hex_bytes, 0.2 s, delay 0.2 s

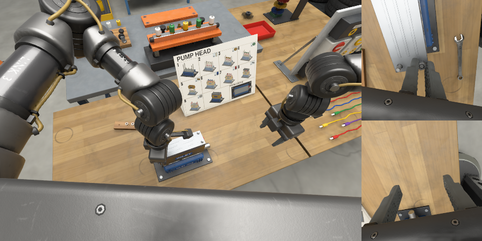R 327 565 265, -1 100 0, 35 1 -94, 68. L -63 570 192, 0 100 0, -5 0 -100, 12. Base. Head 3 60. Camera 750, 0 87 50, 100 0 0

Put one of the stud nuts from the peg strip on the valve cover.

800800800800800800622800800800801801DB7FF5800800800800800
